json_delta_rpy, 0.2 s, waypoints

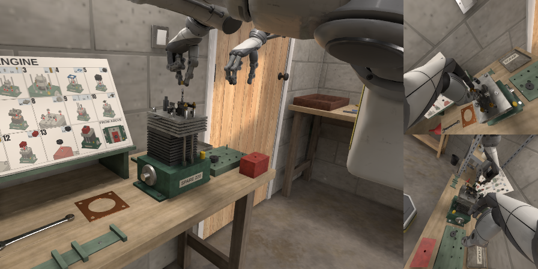R 572 -266 341, 0 1 -100, 27 96 1, 61, tips 12 12 134, 25 90 136, 7 90 136, -11 44 72. L 613 -26 344, 0 0 -100, -100 1 0, 2, tips 16 -37 134, 18 -63 135, 7 -47 71, -11 -45 64. Base. Camera 42 512 422, 64 -71 -29, -73 -68 6

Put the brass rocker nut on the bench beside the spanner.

{"right": {"position": {"x": -0.1, "y": -0.2, "z": 0.0}, "thumb": {"thumb_x": 0.1, "thumb_y": -0.3, "thumb_z": 0.0}, "index": {"index_x": 0.0, "index_y": 0.1, "index_z": 0.0}, "ring": {"ring_x": 0.0, "ring_y": 0.0, "ring_z": 0.1}}, "left": {"position": {"x": 0.1, "y": 24.1, "z": 15.5}, "rotation": {"roll": 0.0, "pitch": -0.1, "yaw": 0.0}, "grip": 0.00, "thumb": {"thumb_x": 0.1, "thumb_y": -3.5, "thumb_z": -1.1}, "index": {"index_x": 0.5, "index_y": 3.8, "index_z": -1.1}, "middle": {"middle_x": -0.1, "middle_y": -0.5, "middle_z": -0.6}, "ring": {"ring_x": 0.0, "ring_y": 0.0, "ring_z": 0.1}}, "base": {"forward": 0.0, "left": -0.1, "turn_left": 0.0}}
